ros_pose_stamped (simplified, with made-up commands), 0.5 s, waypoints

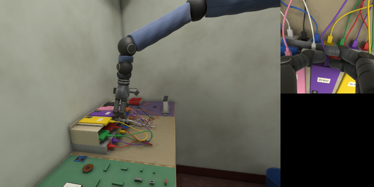R 945 -53 913, 16 3 -99, -37 93 -3, 0, tips 0 -14 157, 15 4 159, -15 14 159. Base. Camera 495 499 1200, 49 -84 -23, -87 -49 -5
pose: {position: {x: 0.9447, y: -0.0530, z: 0.9129}, orientation: {x: -0.190, y: 0.978, z: 0.001, w: 0.083}}
gripper: {position: 0.0000}
thumb: {thumb_x: 0.0000, thumb_y: -0.0137, thumb_z: 0.1571}
index: {index_x: 0.0152, index_y: 0.0040, index_z: 0.1586}
middle: {middle_x: -0.0152, middle_y: 0.0136, middle_z: 0.1590}
base: {forward: 0.0000, left: 0.0000, turn_left: 0.000}

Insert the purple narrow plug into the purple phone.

pose: {position: {x: 0.9506, y: -0.0506, z: 0.9138}, orientation: {x: -0.190, y: 0.978, z: 0.001, w: 0.084}}
thumb: {thumb_x: 0.0000, thumb_y: 0.0029, thumb_z: 0.1461}
index: {index_x: 0.0152, index_y: -0.0092, index_z: 0.1499}
middle: {middle_x: -0.0152, middle_y: -0.0013, middle_z: 0.1512}
base: {forward: -0.0002, left: -0.0001, turn_left: 0.000}
